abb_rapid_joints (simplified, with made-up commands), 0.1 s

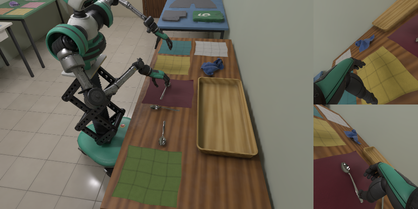R joints 37 30 -61 112 10 -65 48, 473 5 864, 18 7 -98, 91 37 20, 43, tips 15 18 124, 21 77 125, 4 77 125, -13 77 122, -27 80 109. L joints 27 101 -46 121 59 -35 45, 424 399 922, 0 0 -100, -100 -1 0, 96, tips 15 12 123, 21 -106 124, 4 -106 125, -13 -107 122, -28 -104 102. Torso joints 294. Base. Camera 669 -1104 1680, -15 73 -66, 98 18 -3
T_ROB_R: MoveAbsJ [37.5,30.4,-61.3,111.8,9.5,-64.8,47.6], v10, fine, tool0;
T_ROB_R: g_MoveTo 43.5;
T_ROB_R: Set_thumb [15.3,18.3,124.4];
T_ROB_R: Set_index [20.9,76.7,125.3];
T_ROB_R: Set_middle [3.8,76.9,125.3];
T_ROB_R: Set_ring [-12.8,77.4,121.7];
T_ROB_R: Set_little [-27.2,79.8,109.4];
T_ROB_L: MoveAbsJ [27.0,101.0,-45.7,120.9,59.3,-34.5,44.8], v10, fine, tool0;
T_ROB_L: g_MoveTo 96.0;
T_ROB_L: Set_thumb [15.1,12.0,123.1];
T_ROB_L: Set_index [21.1,-105.7,124.2];
T_ROB_L: Set_middle [4.0,-106.2,125.3];
T_ROB_L: Set_ring [-12.5,-106.9,121.5];
T_ROB_L: Set_little [-28.1,-104.4,102.2];
Set_torso [293.7];
Set_base [0.0,0.0,0.0];

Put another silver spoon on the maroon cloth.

T_ROB_R: MoveAbsJ [38.7,37.8,-61.8,113.0,18.8,-54.8,39.9], v300, fine, tool0;
T_ROB_R: g_MoveTo 40.7;
T_ROB_R: Set_thumb [15.3,22.4,124.4];
T_ROB_R: Set_index [20.9,74.7,125.3];
T_ROB_R: Set_middle [3.8,75.9,125.3];
T_ROB_R: Set_ring [-12.8,75.9,121.7];
T_ROB_R: Set_little [-27.2,77.8,109.4];
T_ROB_L: MoveAbsJ [27.0,100.9,-45.8,120.8,59.1,-34.6,44.8], v10, fine, tool0;
Set_torso [294.5];
Set_base [0.0,-0.1,0.0];
